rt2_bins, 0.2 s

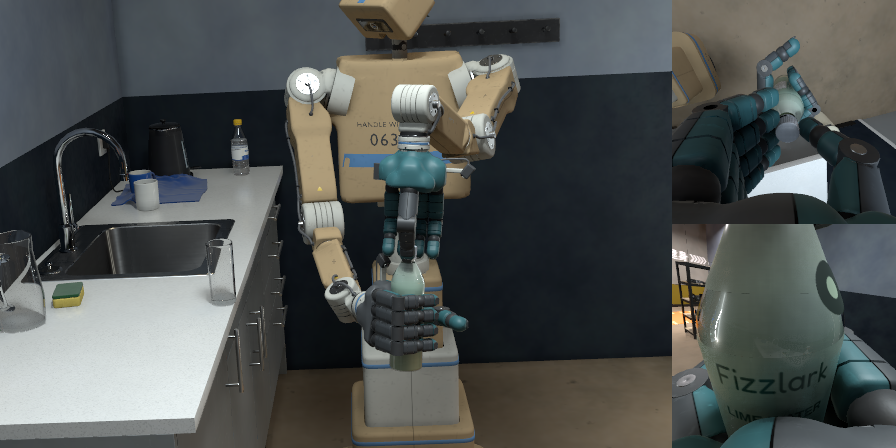R 784 3 122, 81 58 8, 57 -81 14, 11, tips 0 -65 179, 43 -28 143, 14 -28 143, -14 -28 143, -43 -28 143. L 696 -24 254, 16 -7 -98, 97 -17 17, 23, tips 0 32 181, 43 -17 184, 14 -17 184, -14 -17 184, -43 -17 184. Camera 2326 -108 772, -96 -3 -28, -2 100 -5

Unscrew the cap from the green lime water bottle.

0 128 128 128 128 128 128 255 128 128 128 128 128 128 128 128 128 128 128 128 128 128 128 128 128 128 128 128 128 223 128 128 128 128 130 128 128 128 128 128 128 128 128 130 128
